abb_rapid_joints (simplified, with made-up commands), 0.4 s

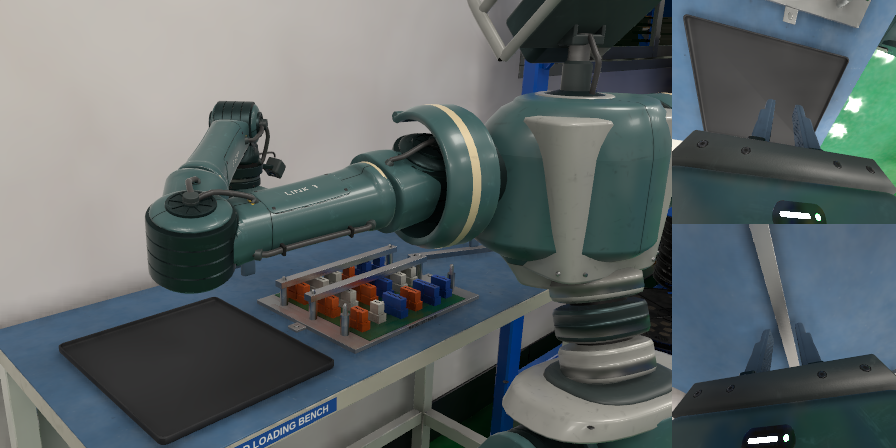R joints 93 44 -107 94 -89 76 -34, 491 -226 34, 0 -1 -100, -99 12 0, 32. L joints 115 103 -100 134 -84 104 -43, 261 397 151, 0 0 -100, -97 -26 0, 26. Torso joints 333. Base. Camera -597 690 483, 85 -45 -29, -46 -89 1
T_ROB_R: MoveAbsJ [93.4,44.2,-106.6,93.8,-88.7,75.9,-34.2], v10, fine, tool0;
T_ROB_R: g_MoveTo 31.6;
T_ROB_L: MoveAbsJ [115.3,103.3,-100.2,134.2,-84.0,104.1,-42.7], v10, fine, tool0;
T_ROB_L: g_MoveTo 25.7;
Set_torso [333.3];
Set_base [0.0,0.0,0.0];

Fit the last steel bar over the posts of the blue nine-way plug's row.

T_ROB_R: MoveAbsJ [91.6,43.5,-108.3,93.0,-89.9,73.2,-33.9], v60, fine, tool0;
T_ROB_R: g_MoveTo 0.0;
T_ROB_L: MoveAbsJ [115.1,103.4,-100.5,134.3,-84.4,103.8,-42.8], v10, fine, tool0;
Set_torso [335.6];
